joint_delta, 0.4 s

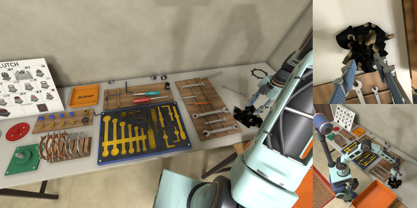R joints 13 42 -13 88 11 51 31, 546 -210 95, 0 0 -100, -88 -48 0, 44. Torso joints 352. Base. Camera -9 157 680, 58 18 -80, 30 -96 0

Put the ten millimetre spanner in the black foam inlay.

R413403498664490436560500 B500500500
